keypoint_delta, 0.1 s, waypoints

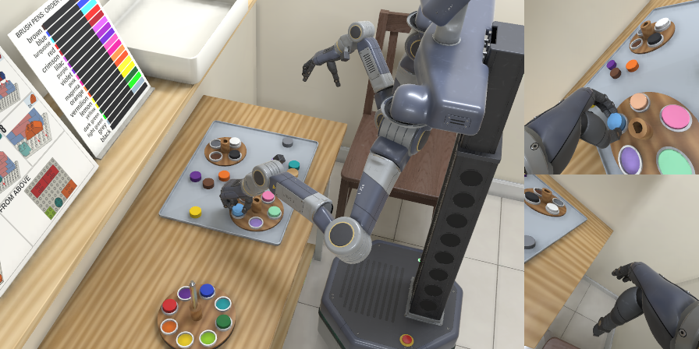R 210 1239 1746, 0 100 0, -95 0 31, 96, tips 15 -12 123, 21 106 124, 4 106 125, -13 107 122, -28 104 102. L -67 1317 1219, 0 100 0, 84 0 -54, 27, tips 15 -26 124, 23 -68 125, 6 -68 125, -10 -42 56, -22 -42 51. Base. Camera 1357, 0 70 72, 100 0 0

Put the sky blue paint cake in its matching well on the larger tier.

R500500500500500501500501501 L500503501488500507512500491t501488497i499506499m500506498r500501501l501501501 B500500500
